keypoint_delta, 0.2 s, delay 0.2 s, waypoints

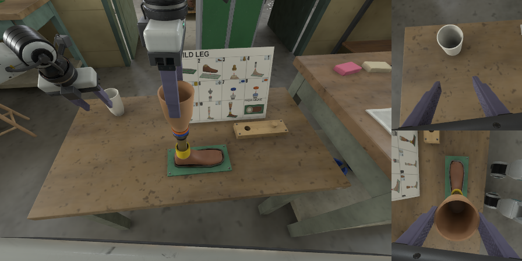R -44 253 287, -1 100 -1, -2 -1 -100, 81. L -343 399 417, -7 94 34, 98 0 19, 67. Base. Head 2 53. Camera 577, 0 79 61, 100 0 0

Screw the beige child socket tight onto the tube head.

R501499500500500512498500490 L501500500 B500500500 E500500
